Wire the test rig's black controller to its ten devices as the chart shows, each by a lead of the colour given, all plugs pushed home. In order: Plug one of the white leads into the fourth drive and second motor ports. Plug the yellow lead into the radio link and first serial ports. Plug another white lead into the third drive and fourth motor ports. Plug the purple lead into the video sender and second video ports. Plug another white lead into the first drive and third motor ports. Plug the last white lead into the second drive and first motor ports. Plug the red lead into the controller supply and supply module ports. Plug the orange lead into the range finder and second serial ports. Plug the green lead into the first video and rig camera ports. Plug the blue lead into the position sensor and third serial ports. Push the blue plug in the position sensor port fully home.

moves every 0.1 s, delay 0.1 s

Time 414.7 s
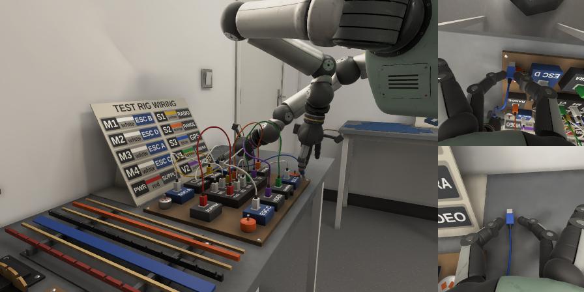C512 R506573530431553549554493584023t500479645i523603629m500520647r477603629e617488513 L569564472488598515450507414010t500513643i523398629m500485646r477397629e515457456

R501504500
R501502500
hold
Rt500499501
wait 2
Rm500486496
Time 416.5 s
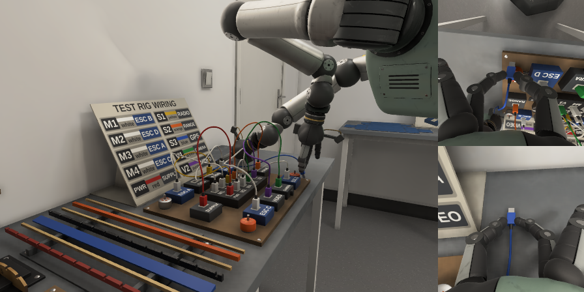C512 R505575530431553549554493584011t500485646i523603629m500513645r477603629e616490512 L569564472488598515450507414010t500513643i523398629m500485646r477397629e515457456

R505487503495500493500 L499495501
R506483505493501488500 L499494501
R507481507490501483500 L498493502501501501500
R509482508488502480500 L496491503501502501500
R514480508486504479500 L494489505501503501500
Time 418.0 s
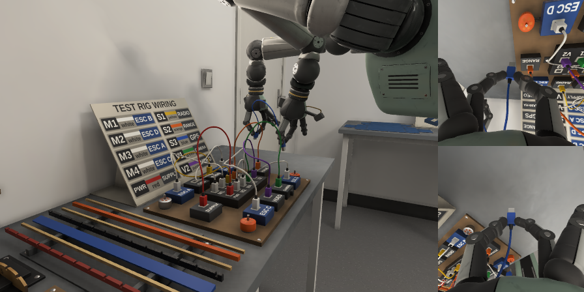C512 R541544535505600504593494537011t500485646i523603629m500513645r477603629e604463502 L555543486482594529431509428010t500513643i523398629m500485646r477397629e511438445

R529470503483527496500e500487497 L476465523507512506500
R527470503482527497500e511480510 L476464524508512506500
R526471503481528499500e521478519 L477465523508511505500
R523472504481527501500e528480525 L480469521507510504500
R518473504482526502500e533483528 L483474518506509504500e485505477
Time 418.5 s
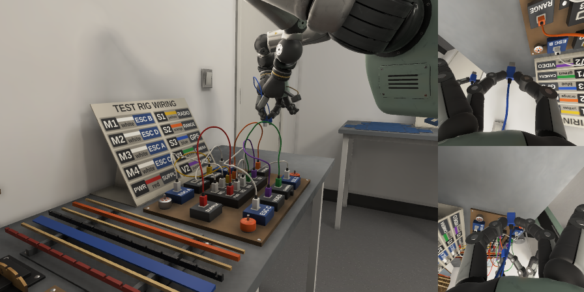C512 R555527536500594465599494484011t500485646i523603629m500513645r477603629e611450507 L540523500481586547416510447010t500513643i523398629m500485646r477397629e501430426

R515476502484523503500e534487526 L489483512504506503500
R511480501487519503500e533493525 L496492504
R508486501491513502500e525496518
R505493500496506501500e511499508 L502499499
Re500502501
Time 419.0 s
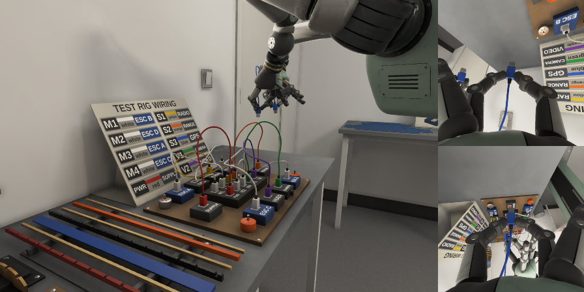C512 R559518538484585449590492457011t500485646i523603629m500513645r477603629e625445518 L537518504481584550413509452010t500513643i523398629m500485646r477397629e499432422

hold
hold
hold
hold
hold
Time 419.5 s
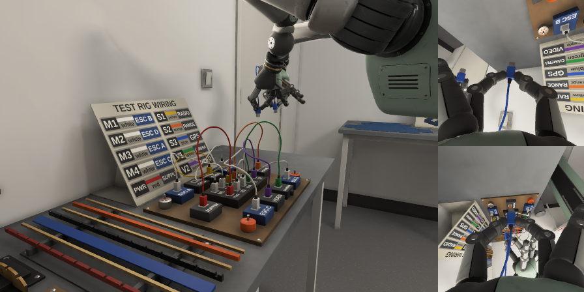C512 R558518537483585449590492457011t500485646i523603629m500513645r477603629e626445518 L537518504481584550413509452010t500513643i523398629m500485646r477397629e499432422

hold
R502500498
R502500497
hold
hold
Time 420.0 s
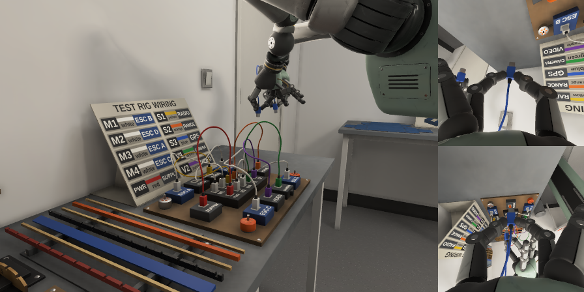C512 R558518537483585449590492457011t500485646i523603629m500513645r477603629e626445518 L537518504481584550413509452010t500513643i523398629m500485646r477397629e499432422

hold
B501500503
B503501513
B506502528
B509504542
B512505553
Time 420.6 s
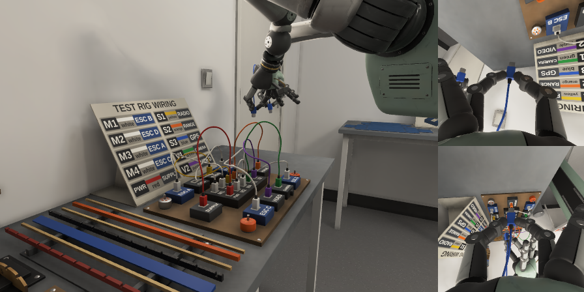C512 R550518534486584448592492462011t500485646i523603629m500513645r477603629e621445519 L530518499478584549416509447010t500513643i523398629m500485646r477397629e497432418

B514506562
R501499498 B515506569
B516507572
B516507572
B515506569
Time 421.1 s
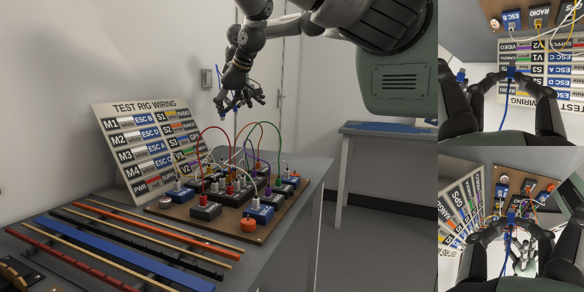C512 R513518515500584447599492486011t500485646i523603629m500513645r477603629e587445518 L502518477467584542431509428010t500513643i523398629m500485646r477397629e491432391

B513505564
B512505554
R504499500500500501500 B509504542
B506503529
B503501515
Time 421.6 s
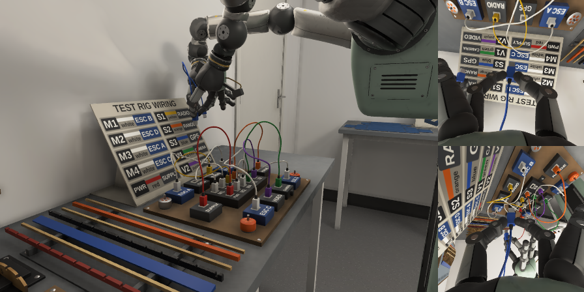C512 R487518493510585448599492507011t500485646i523603629m500513645r477603629e557445511 L484518453459584535448510415010t500513643i523398629m500485646r477397629e491431365

R504499500
hold
hold
hold
hold
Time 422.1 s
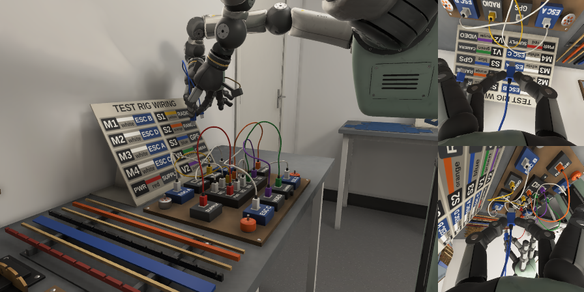C512 R486518492511585448599492508011t500485646i523603629m500513645r477603629e554445510 L484518451458584534449509415010t500513643i523398629m500485646r477397629e491431362

hold
hold
R503499500
hold
hold
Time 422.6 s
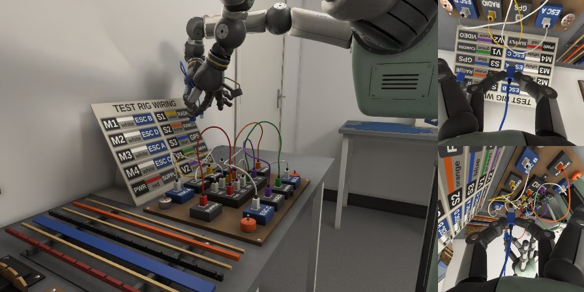C512 R486518491511585448599492508011t500485646i523603629m500513645r477603629e554445510 L483518451459584534449509415010t500513643i523398629m500485646r477397629e491432362

hold
hold
hold
R503499500 L502509504
R504499500 L502521508500501500500
R504499501500501500500e504498507 L501531508
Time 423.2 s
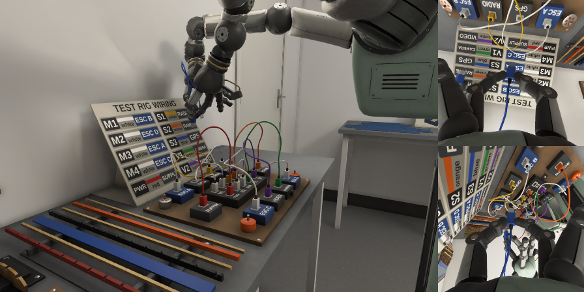C512 R486518491511585448599492508011t500485646i523603629m500513645r477603629e554445510 L484521452459584534449509415010t500513643i523398629m500485646r477397629e491432363

L501537506500501501500
R503498500500501501500 L502540504e491524516
L501541501e492524513
L502538500500500500500
L502534499
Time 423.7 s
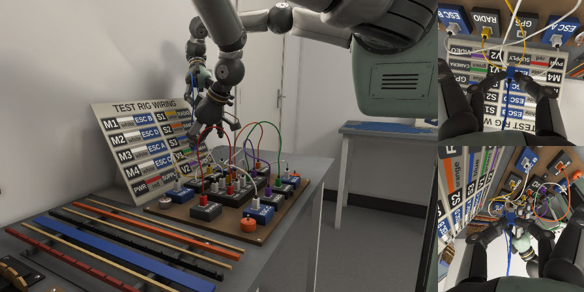C512 R486517492509585448600493507011t500485646i523603629m500513645r477603629e556444513 L483543455459584534448509415010t500513643i523398629m500485646r477397629e486444371

L501528499
L501523499
L501516500
L502511500
L502505500
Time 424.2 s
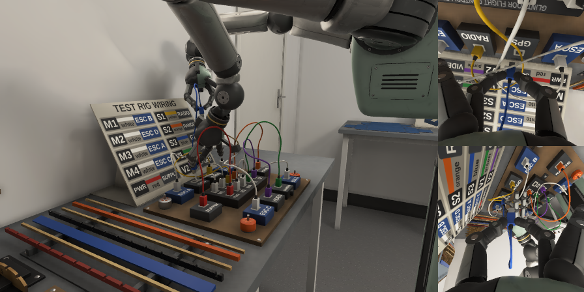C512 R486517492509585448600493507011t500485646i523603629m500513645r477603629e556444513 L483556455459584534448509415010t500513643i523398629m500485646r477397629e484454374

hold
hold
hold
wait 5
L502502500
L502505499
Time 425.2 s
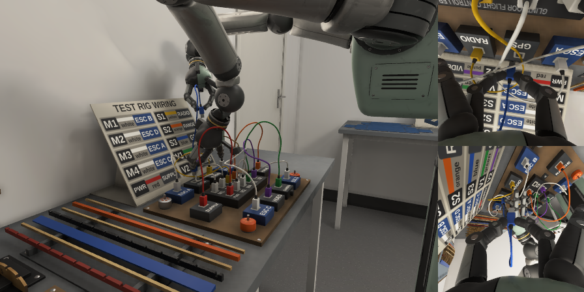C512 R486517492509585448600493507011t500485646i523603629m500513645r477603629e556444513 L483557455459584534448509415010t500513643i523398629m500485646r477397629e483456374

L501507498e499505501
L501506497e500502500
L502503494
L502500492
L502499493
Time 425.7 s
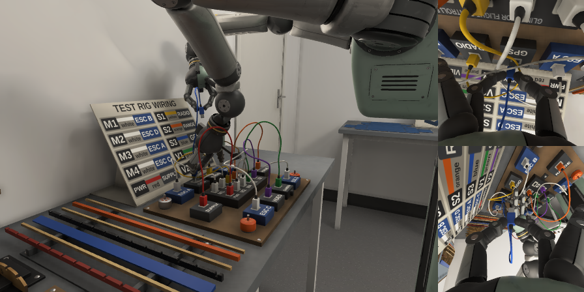C512 R486517492509585448600493507011t500485646i523603629m500513645r477603629e556444513 L484560452459584534448509415010t500513643i523398629m500485646r477397629e483457372

L502499496
L501501498
L500502500
L501503500
L501503500
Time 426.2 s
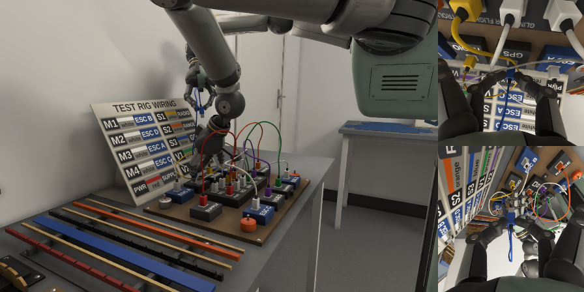C512 R486517492509585448600493507011t500485646i523603629m500513645r477603629e556444513 L483561451459584534447509415010t500513643i523398629m500485646r477397629e483457371

hold
hold
R502500500
hold
hold
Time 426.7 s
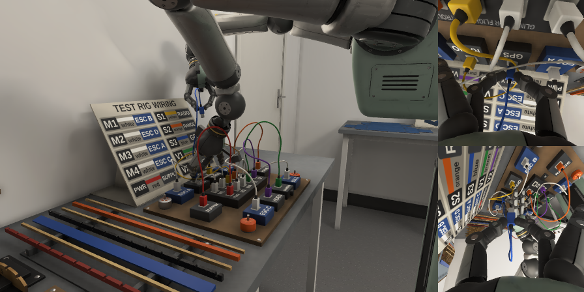C512 R486517492509585448600493507011t500485646i523603629m500513645r477603629e556444513 L484561451459584534447509415010t500513643i523398629m500485645r477397629e483458371

hold
hold
Lt500498500m500508498
L500502500t500493497i500501501m500514494r500502502
L500503499t500482491i500504504m500530484r500505504
L500505499t500474485i500507506m500540474r500508506
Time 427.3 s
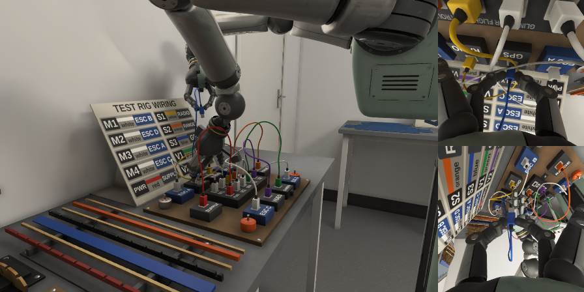C512 R486517492509585448600493507011t500485646i523603629m500513645r477603629e556444513 L483562451459584534448509415010t500514644i523399631m500486645r477399631e483458371

L500506500i500507506m500539475r500506505
L500506500i500507505r500506505
L501507500i500507505r500507505
L500509500
L500510500i500506504r500505503
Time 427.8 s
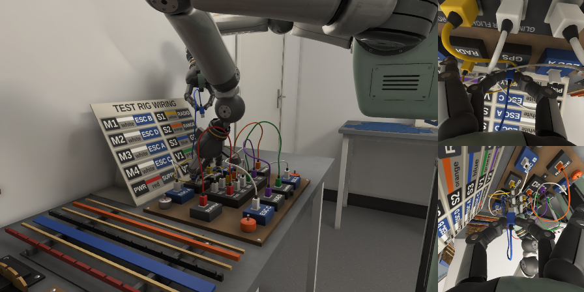C512 R487517491509585448600493507011t500485646i523603629m500513645r477603629e556444513 L483563451458584535447509415009t500512643i523409639m500486645r477409638e483460371

L500511500t500476487i500505503m500539476r500506504
Lr500507504
Li500503502
L499507500499500500500i500503502
Lr500505503
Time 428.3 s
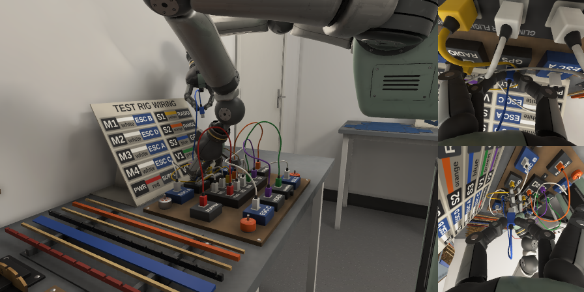C512 R486517491509585448600493507011t500485646i523603629m500513645r477603629e556444513 L483564451458584535447509415009t500512642i523414642m500486645r477413641e483461371

Li500501500r500506503
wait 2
Li500502501r500506503
L499506500i500503501
L499504500t500482491i500498499m500531483r500501500
L499503500t500496498i500487492m500513495r500490494
L499502500t500507502m500497501r500487491
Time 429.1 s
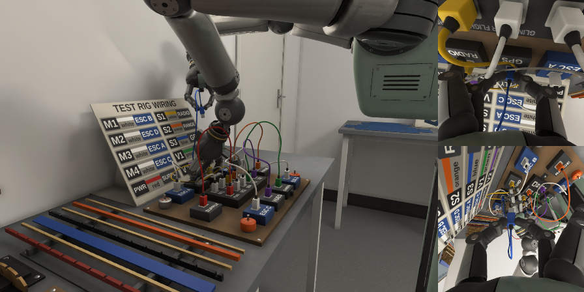C512 R486517492509585448600493507011t500485646i523603629m500513645r477603629e556444513 L483564451458584535447509416009t500512643i523418643m500486645r477415642e483461371

L499501500t500509503i500487491m500494502r500486490
L499500500t500510503i500489491m500494502r500488491
L501496500501500502500t500506501m500495501r500494495
L501491501503500505500t500502500m500498500
L499486501505500509500m500501500e500497500
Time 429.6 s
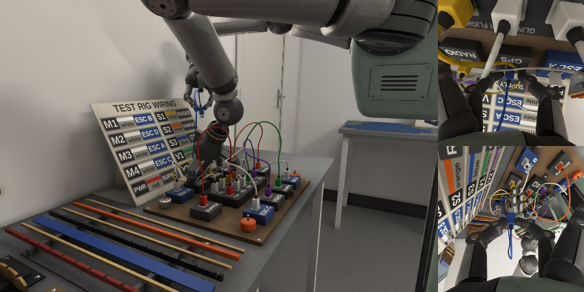C512 R486517492510585448600493507011t500485646i523603629m500513645r477603629e556444513 L483565451458584535447509415025t500522645i523399631m500480647r477397629e483461371

L495484503507499511500m500501500r500498498e500497500
L492483506507499512500e500506496
L489486508505500509500e500510491
L486488508e500506490
L488483507499500498500e501493494
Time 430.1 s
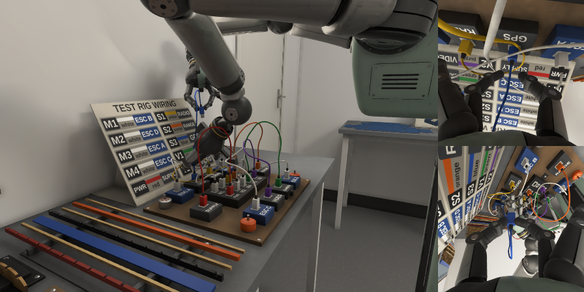C512 R486517492509585448600493507011t500485646i523603629m500513645r477603629e556444513 L479556454444571543446508416025t500522645i523397629m500480647r477400631e482462369

L494476505495500493500e503480498
L499472502494500491500
L501473500494500490500r500497497
L501482499496500494500
hold
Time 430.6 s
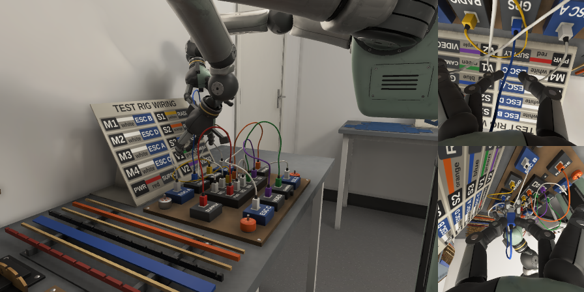C512 R486517492509585448600493507011t500485646i523603629m500513645r477603629e556444513 L475545456453580538447509416025t500522645i523397629m500480647r477400631e484453366

hold
hold
hold
hold
L508489496500500499500
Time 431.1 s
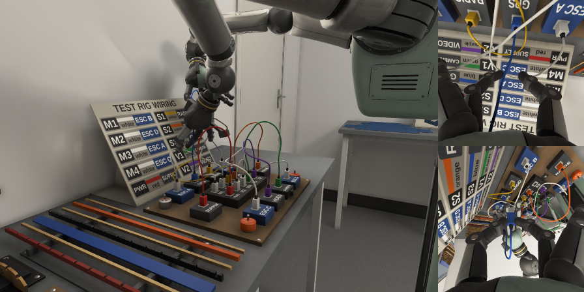C512 R486517492509585448600493507011t500485646i523603629m500513645r477603629e556444513 L475543456454581537447508415025t500522645i523397629m500480647r477400631e484452367

L514478491
R504499499500499500500 L520469486499500498500
R506499499500498500500 L525465482498500497500e508474490
R510500499500494501500 L527464479498500497500e510472487
R516500499500489502500 L526466477497500496500e511475483
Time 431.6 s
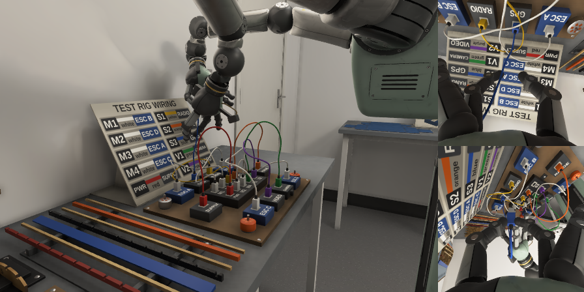C512 R487517491510585448599493508011t500485646i523603629m500513645r477603629e556444513 L483532450457583536447509415025t500522645i523397629m500480647r477400631e486443362

R523500497499483502500 L518474476496500494500
R529500495499479503500 L507482476495501493500
R531500490499476503500 L494490476494502490500m500501499
R531499487498474503500 L484496477492502488500m500504498
R531500481498473503500 L480498477490502486500
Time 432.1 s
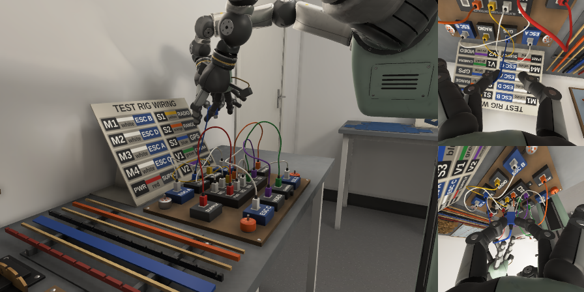C512 R500518488525585453589498545011t500485646i523603629m500513644r477603629e560435514 L488520436470591529447509416030t500522645i523397629m500474649r477400631e491438346

R530500476498474503500 L482499478489503483500m500508497e503498493
R526502472498474502500 L490500482488503481500m500507497e503488508
R521504471498476502500 L500498487487503480500e501482521
R513503481498486501500 L504497493491502487500m500508497e500487519
R506501494 Lm500510496
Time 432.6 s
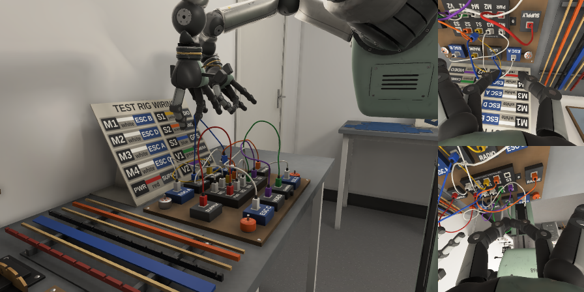C512 R513519476539585465562504579000t500491644i523603629m500503640r477603629e560429508 L482522426500599510446508417029t500522645i523397629m500475648r477400631e493435347

Lm500512496
R503499499500500501500 Lm500513495
Lm500514495
R502499500500500500500 Lm500514494
Lm500515494
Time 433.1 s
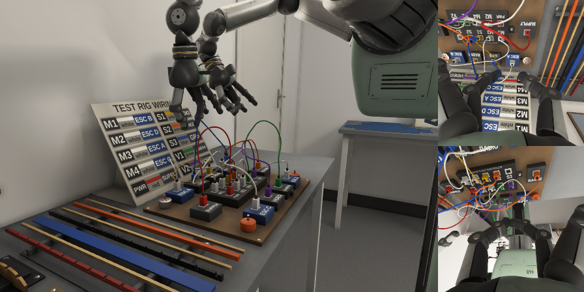C512 R514519474540585466559505581000t500491644i523603629m500503640r477603629e560429508 L482522426503600507445508417029t500522645i523397629m500476648r477400631e493433349

Lm500515494
L502499500m500515494
Lm500515493
L502497499m500514493
Lm500513494
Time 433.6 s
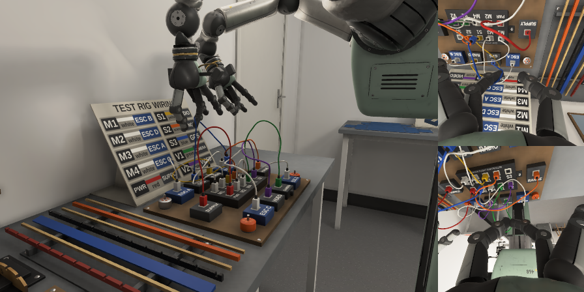C512 R514519475540585466559505581000t500491644i523603629m500503640r477603629e560429508 L482522426503600507445508417025t500522645i523397629m500480647r477400631e492434349

hold
R502500499500501499500t500492501m500511506
R500501497500504497500t500488501m500516506
R497504495500508494500t500488501m500516505
R495506493499511492500
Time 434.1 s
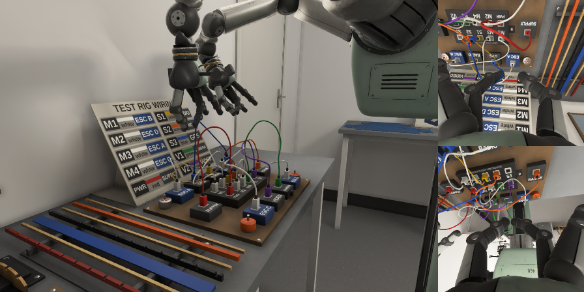C512 R513520474541584464561504579007t500486644i523603629m500511645r477603629e559430507 L483522426503600507445508417024t500522645i523397629m500481646r477400631e492434349

R495506491499513490500m500504501
R495507491499514489500 Lm500512495
R494508491499515489500
R494507491499515489500 Lm500511495
R495507491499514489500
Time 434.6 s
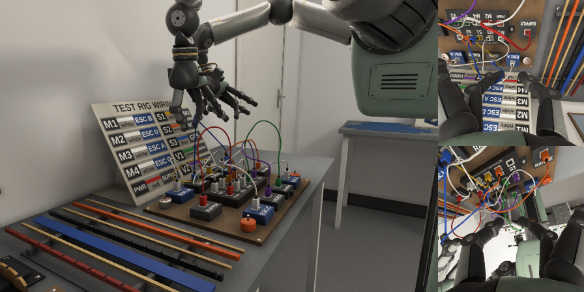C512 R509524470546575452578491562025t500478645i523603629m500520647r477603629e553440503 L482522426504600507445508417023t500522645i523397629m500481646r477400631e492434349

R495507491500515489500
R494507491500515489500e492521497
R494507490499515489500 Lm500510496
R495508491499514489500e495521501
R495508491499515489500
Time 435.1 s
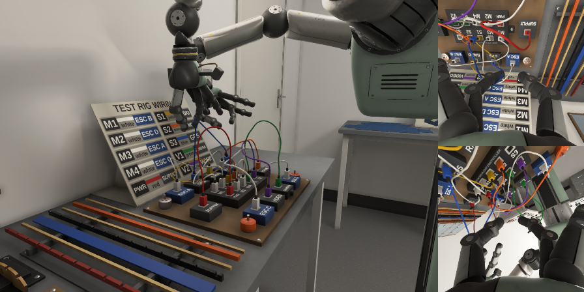C512 R504528464546563437589472536025t500478645i523603629m500520647r477603629e548452502 L482522426504600507445508417023t500522645i523397629m500481646r477400631e492434349

R495507491499515489500
R495507491499515489500e499522505
R495507491499515489500e500522508 Lm500510496
R496506492499514490500e500521508 Lm500509496
R497506492499513491500e502520508
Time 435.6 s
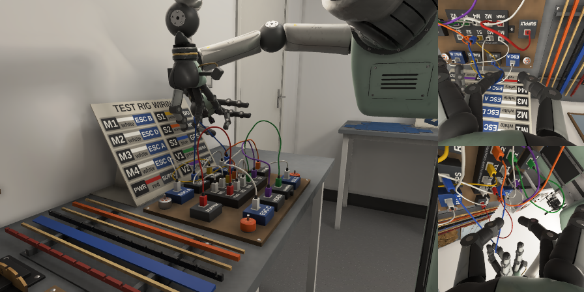C512 R500533459539552424587453512025t500478645i523603629m500520647r477603629e548463505 L482522426504600507445508417023t500522645i523397629m500481647r477400631e492434349

R497505493499511492500e503516510
R498503495499509494500
R500501497500505497500
hold
Lm500508496
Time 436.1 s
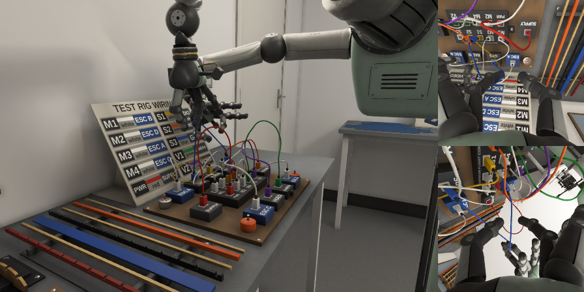C512 R497535457532547418582443500025t500478645i523603629m500520647r477603629e550469509 L482522426504600507445508417024t500522645i523397629m500481647r477400631e492434349

hold
hold
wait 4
R503498499
hold
hold
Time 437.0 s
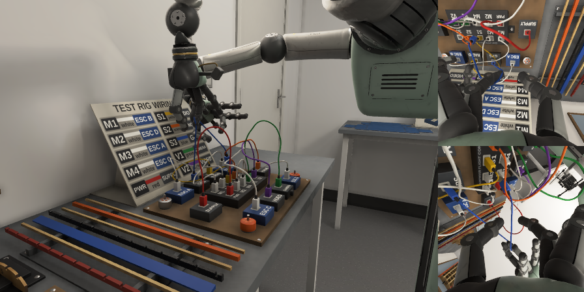C512 R497535456532548418583444500025t500478645i523603629m500520647r477603629e550469509 L482522426504600507445508417024t500522645i523397629m500480647r477400631e492434349

R505500496
R506502493
R507504490
R508505488e503507508
R509506487
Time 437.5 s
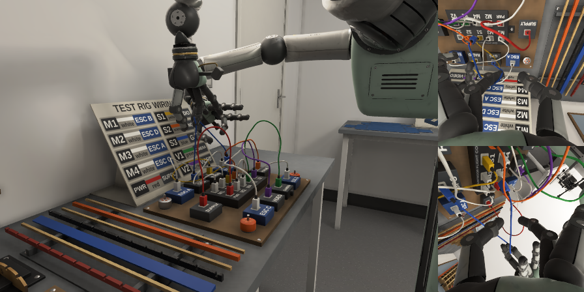C512 R498536454532548418583444500025t500478645i523603629m500520647r477603629e550471510 L482522426504600507445508417024t500522645i523397629m500480647r477400631e492434349

R509505488
R507504489
R506503491
hold
hold
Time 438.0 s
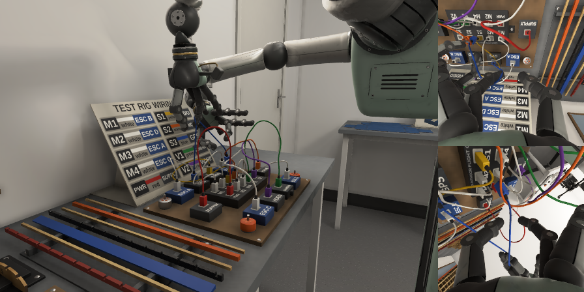C512 R501539448532548418583444500025t500478645i523603629m500520647r477603629e552475514 L482522426504600507445508417024t500522645i523397629m500480647r477400631e492434349

hold
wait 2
Rt500520496i500501499m500486497r500501499 Lm500508496
Rt500522493m500484494
Rt500522493i500501499m500484494
Rm500485492
